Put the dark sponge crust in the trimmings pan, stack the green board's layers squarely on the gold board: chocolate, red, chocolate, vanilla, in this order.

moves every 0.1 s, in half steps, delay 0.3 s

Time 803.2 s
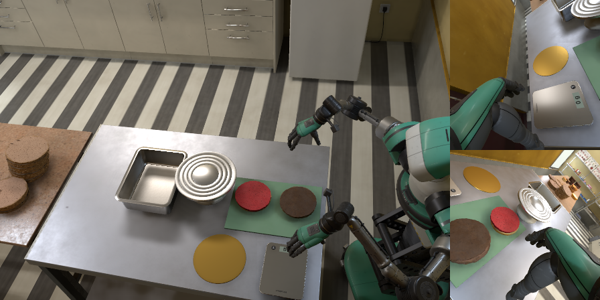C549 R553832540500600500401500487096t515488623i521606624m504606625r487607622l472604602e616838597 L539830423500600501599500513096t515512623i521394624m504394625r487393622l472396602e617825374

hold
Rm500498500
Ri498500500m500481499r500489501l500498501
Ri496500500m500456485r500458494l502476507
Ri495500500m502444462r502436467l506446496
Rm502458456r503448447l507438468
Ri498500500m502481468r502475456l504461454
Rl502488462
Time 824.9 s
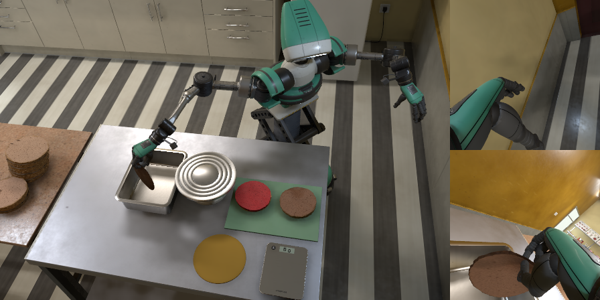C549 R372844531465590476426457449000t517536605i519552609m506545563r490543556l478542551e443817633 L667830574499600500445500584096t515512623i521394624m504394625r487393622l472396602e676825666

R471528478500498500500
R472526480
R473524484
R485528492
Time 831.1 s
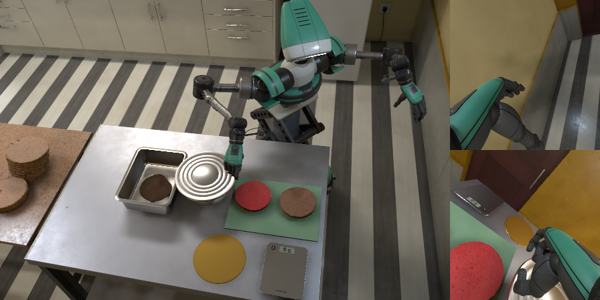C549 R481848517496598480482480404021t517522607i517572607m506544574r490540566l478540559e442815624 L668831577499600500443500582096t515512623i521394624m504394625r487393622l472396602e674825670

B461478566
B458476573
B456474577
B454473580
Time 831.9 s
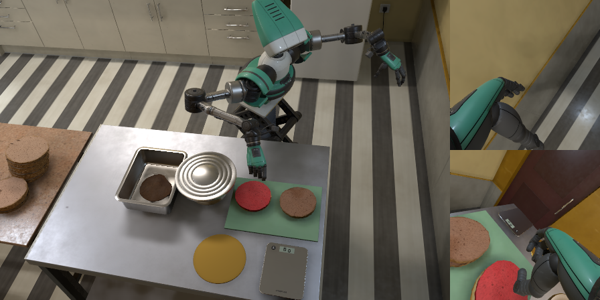C549 R507848513503598480517480404021t517522607i517572607m506544574r490540566l478540559e434815599 L660830636499600499418500557096t515512623i521394624m504394625r487393622l472396602e635825725

B463479564
B468482556
B473485547
B479489536
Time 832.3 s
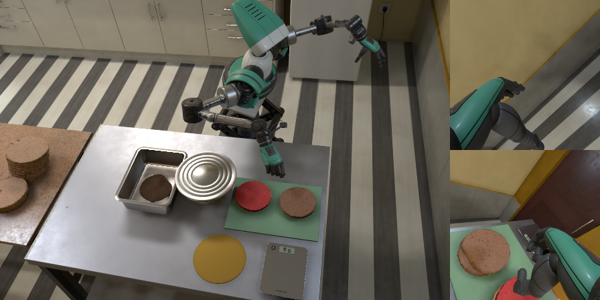C549 R523848516508598481538480410021t517522607i517572607m506544574r490540566l478540559e434815583 L645830670500600499407500537096t515512623i521394624m504394625r487393622l472396602e601825750

B485493525
B492496513
hold
hold
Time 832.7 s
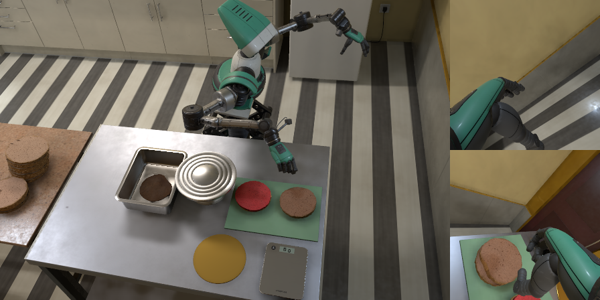C549 R534848519511598483552480417021t517522607i517572607m506544574r490540566l478540559e435815572 L631830690500600499403500523096t515512623i521394624m504394625r487393622l472396602e574825763

hold
hold
hold
R498510501
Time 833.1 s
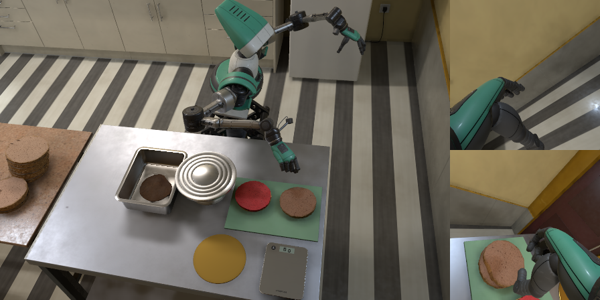C549 R536848520511598483553480417021t517522607i517572607m506544574r490540566l478540559e435815571 L630830692500600499402500521096t515512623i521394624m504394625r487393622l472396602e573825764

R500526500
R502550499
R499570498
R499586498e501506497
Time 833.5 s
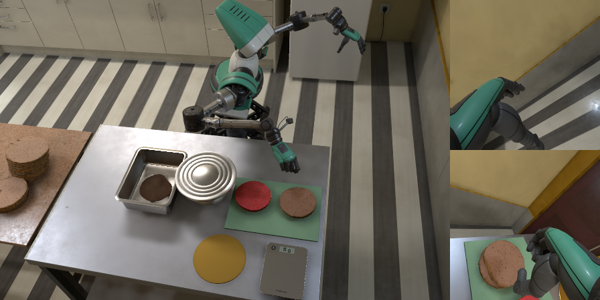C549 R536850520511598483553480417021t517522607i517572607m506544574r490540566l478540559e435815572 L630830692500600499402500521096t515512623i521394624m504394625r487393622l472396602e573825764

R499592498e504512492
R500590500
R500578500499500498500
R500558500
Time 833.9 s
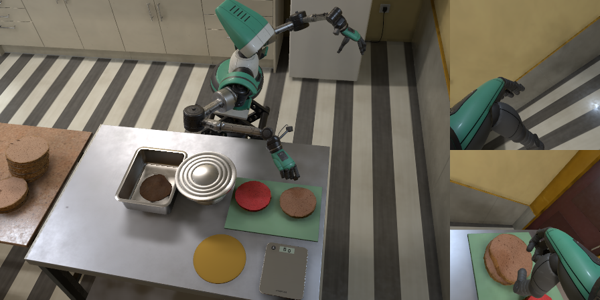C549 R536863519511598483553480417021t517522607i517572607m506544574r490540566l478540559e435815571 L630830692500600499402500521096t515512623i521394624m504394625r487393622l472396602e573825764

R500536500
R498516501
hold
hold
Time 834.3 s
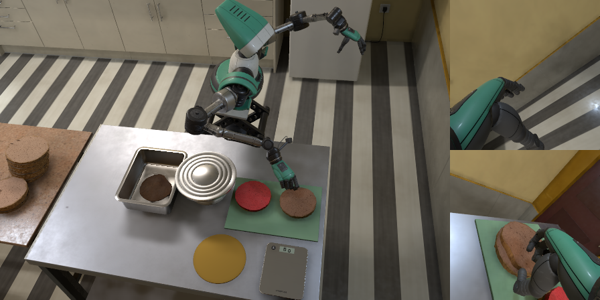C549 R536880519511598483552479417021t517522607i517572607m506544574r490540566l478540559e438817569 L630830692500600499402500521096t515512623i521394624m504394625r487393622l472396602e573825764

hold
hold
hold
R502498499
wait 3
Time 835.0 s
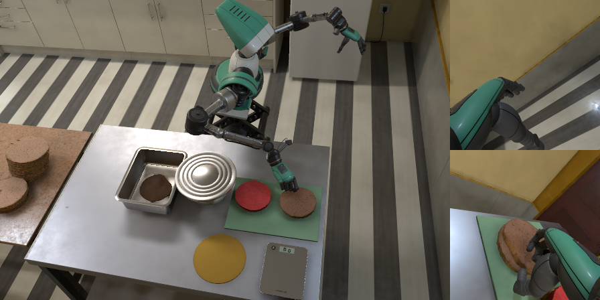C549 R536881519511598483552479417021t517522607i517572607m506544574r490540566l478540559e438817569 L630830692500600499402500521096t515512623i521394624m504394625r487393622l472396602e573825764

R501510489500498500500
R503520478
R504524475
R503520478
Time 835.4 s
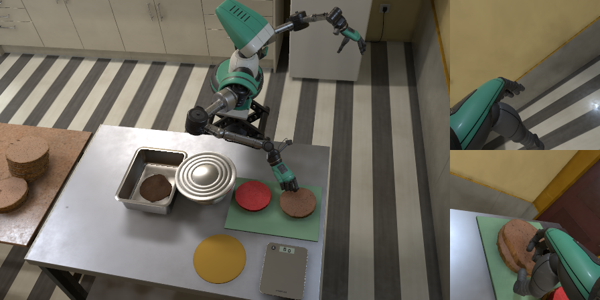C549 R536881519511598482552479417021t517522607i517572607m506544574r490540566l478540559e438817569 L630830692500600499402500521096t515512623i521394624m504394625r487393622l472396602e573825764

R503516484
R502512487t500503500i500498501l501499501
R501508489t500505500i500496501
R501504491i500496501
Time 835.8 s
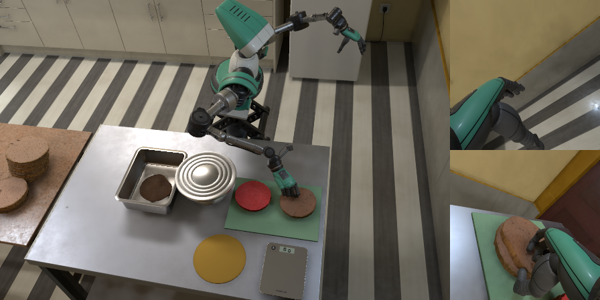C549 R537886514511598483553479418021t517522607i517572607m506544574r490540566l478540559e440818567 L630830692500600499402500521096t515512623i521394624m504394625r487393622l472396602e573825764

R504504492i500495501e503510497
R504504492t501502500i501495501
R504504492t501502500i501495500
Rt501503500i501495500
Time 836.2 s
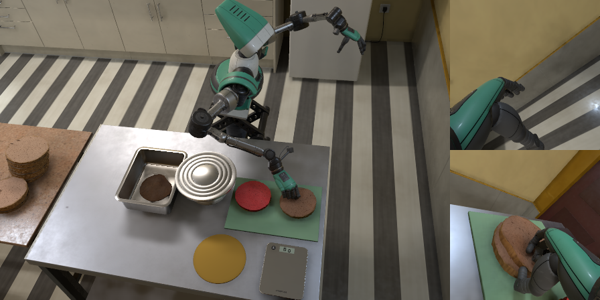C549 R538887512512598482553479418016t517525607i517568607m506544574r490540566l479539560e442818566 L630830692500600499402500521096t515512623i521394624m504394625r487393622l472396602e573825764

R503502495t500504500i500495500
R501502497t500505500
Rt500505499i500495500
R500502500t500505499
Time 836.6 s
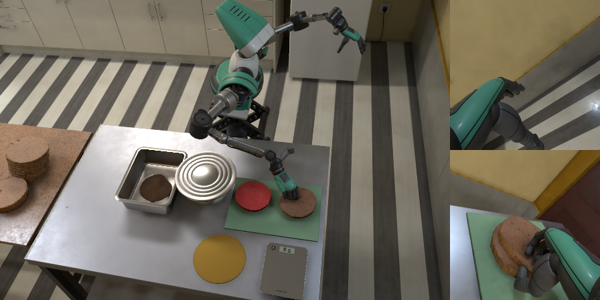C549 R538887511512598482553479418011t518526607i518562607m507544574r490540566l479539560e442819565 L630830692500600499402500521096t515512623i521394624m504394625r487393622l472396602e573825764

Rt500505499i501495500
R498500501t500505500i501495500
Ri501495500
R499500503t500505500i500497500
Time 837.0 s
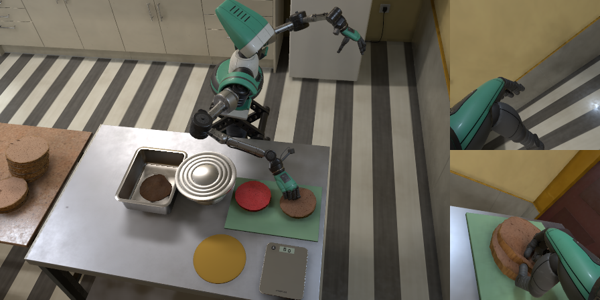C549 R538887510512598482553479418005t517531606i518558608m507544574r490540566l479539560e442819565 L630830692500600499402500521096t515512623i521394624m504394625r487393622l472396602e573825764

Rt500500499i500499499
R499500503t500503498i500496498l500500499
Rt501506496i501493496m500500497r500500497l500500498
R499498503t501508496i501492496l501500497
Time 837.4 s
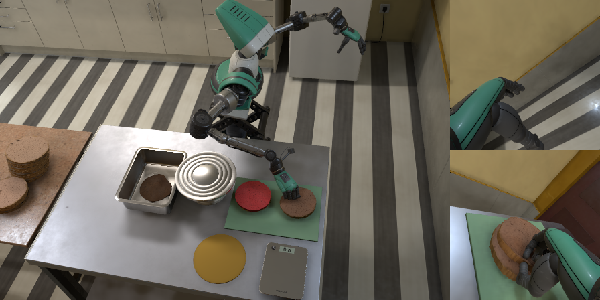C549 R538887511512598482553479418002t517533607i519556609m507544574r490540566l479539560e442819565 L630830692500600499402500521096t515512623i521394624m504394625r487393622l472396602e573825764

R499496503m500500497r500500497l501501497
R497496503m500500497r500500497
R499494503m500500497r500500497l501501498
R499492503i501493497m500500497l500500498
R498490501m500500497r500501497l500500498
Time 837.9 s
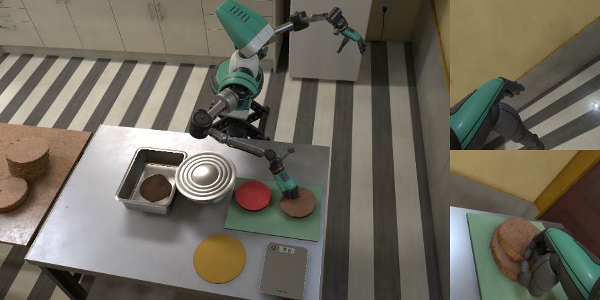C549 R538886511511598483553479418000t518535605i519554608m507544571r490540563l479539557e442819566 L630830692500600499402500521096t515512623i521394624m504394625r487393622l472396602e573825764

R500484500t500505498m500500497l500500498
R502472499m500500497r500501497l500501498
R501462497t501506498m500500497l500501498
R501472497t501506498i502493495r500501498
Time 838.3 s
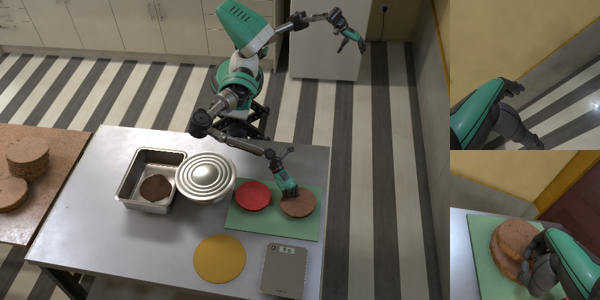C549 R538885511511598483553479418000t518536605i519553609m507544567r490540560l479540554e441818566 L630830692500600499402500521096t515512623i521394624m504394625r487393622l472396602e573825764

R500488500m500501498l500501499
Rr500501499l500501499
Ri500493496r500502499
R500498500
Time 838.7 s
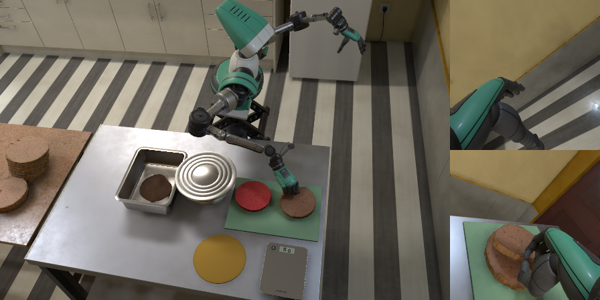C549 R538879511511598483553479418000t518536605i520553609m507544564r490541557l478541552e441817567 L630830692500600499402500521096t515512623i521394624m504394625r487393622l472396602e573825764

R501490497497500499500
R502480493
R504466488495500497500
R509454482492500496500e497506499
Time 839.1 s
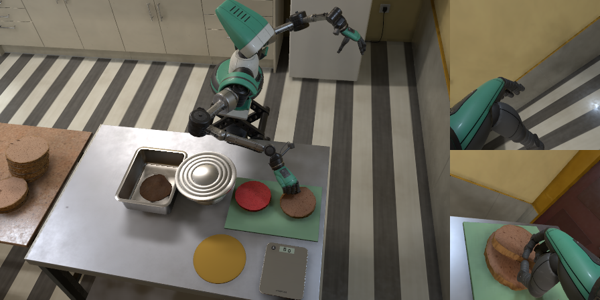C549 R538879511511598483553479418000t518536605i520553609m507545563r490543556l478542551e440817567 L630830692500600499402500521096t515512623i521394624m504394625r487393622l472396602e573825764

R514442474489500493500
R521432463489500491500
R527430455487500492500
R530426450487502492500
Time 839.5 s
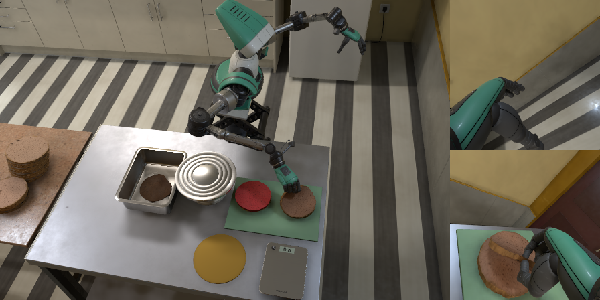C549 R539872509513597479553475419000t518536605i519553609m507545563r490543556l478542551e440817567 L630830692500600499402500521096t515512623i521394624m504394625r487393622l472396602e573825764

R524428447487504494500t501506498
R514434449489506493500e524512483
R495440449492510494500e517514488
R474444450492516496500e507504496
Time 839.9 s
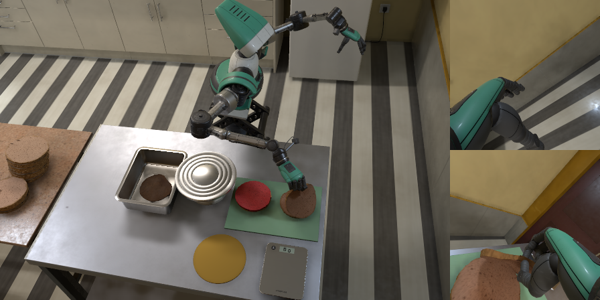C549 R545856498519593470550464421000t518536605i519553609m507545563r490543556l478542551e445818563 L630830692500600499402500521096t515512623i521394624m504394625r487393622l472396602e573825764

R452452453495524497500e497496503
R433460453496530499500e490494508
R419470454497534499500e486496509
R410474452498534501500
